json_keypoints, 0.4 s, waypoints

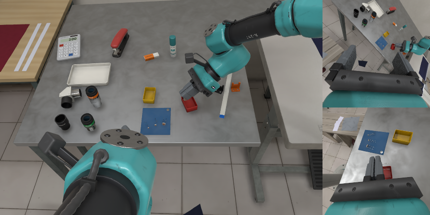R 720 -49 78, 8 81 -58, 99 -11 -1, 1. L 498 237 315, 81 -10 -57, 10 -95 31, 94. Camera 251 211 735, 56 -20 -80, -43 -90 -8
{"right": {"points": [710.7, -146.1, 148.1, 709.8, -48.1, 78.0, 730.7, -50.3, 77.8]}, "left": {"points": [400.2, 248.7, 383.4, 503.6, 182.6, 332.3, 492.3, 290.5, 297.3]}}

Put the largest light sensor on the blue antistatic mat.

{"right": {"points": [709.0, -56.9, 145.7, 724.7, 40.9, 77.2, 743.9, 34.1, 75.1]}, "left": {"points": [400.3, 248.7, 383.4, 503.6, 182.7, 332.3, 492.4, 290.6, 297.4]}}
